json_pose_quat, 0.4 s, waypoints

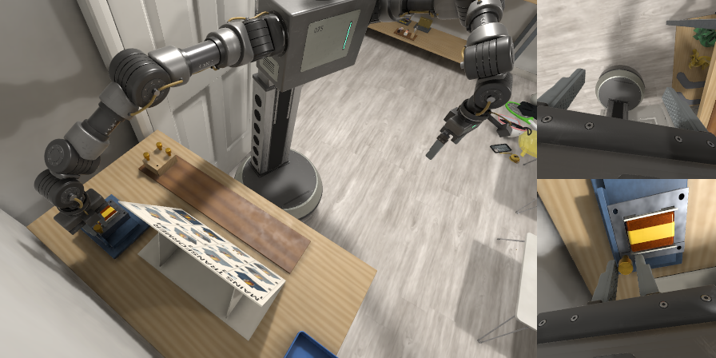R 237 -877 99, 0 0 -100, -39 92 0, 26. L 611 70 279, 0 0 -100, 0 -100 0, 110. Base. Camera 785 -710 901, -45 36 -82, 54 84 7
{"right": {"position": [0.237, -0.877, 0.099], "rotation": [0.001, 0.197, -0.980, -0.002], "gripper": 0.026}, "left": {"position": [0.611, 0.070, 0.279], "rotation": [0.000, -1.000, 0.000, 0.000], "gripper": 0.110}, "base": [0.000, 0.000, 0.000]}

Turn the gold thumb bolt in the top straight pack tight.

{"right": {"position": [0.237, -0.877, 0.098], "rotation": [0.001, 0.637, -0.771, -0.001]}}
